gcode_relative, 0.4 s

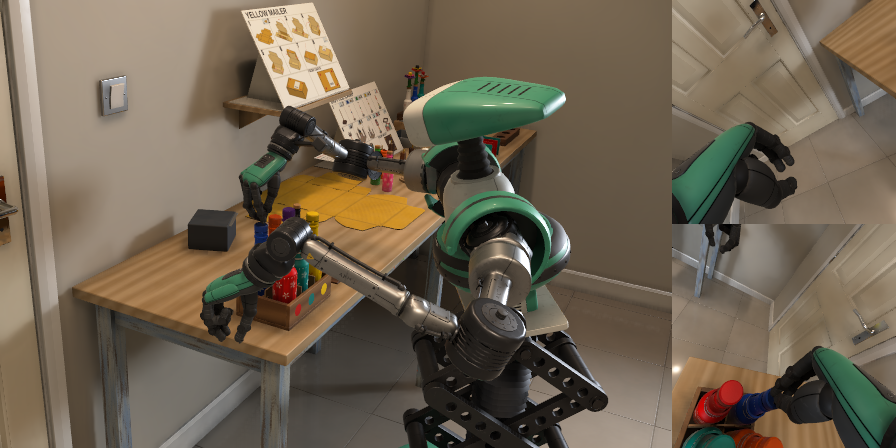R 534 -55 237, 0 0 -100, 76 64 0, 0, tips 15 44 123, 24 50 125, 6 49 125, -10 43 56, -22 42 51. L 552 379 193, 0 1 -100, -93 36 0, 13, tips 15 -33 124, 24 -61 125, 6 -61 125, -10 -40 66, -21 -40 59. Base. Camera 431 1471 822, -4 -93 -36, -100 2 5

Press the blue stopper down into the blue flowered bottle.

T1 G91 G1 X-0.4 Y-0.5 Z-3.0 A0.0 B0.0 C0.0 S0.6
T1 M100 (thumb) -1.1 -11.1 3.0
T1 M100 (index) 2.1 5.4 2.8
T1 M100 (middle) -0.1 5.0 3.0
T1 M100 (ring) -0.1 -2.3 3.1
T1 M100 (little) 0.8 -2.2 3.6
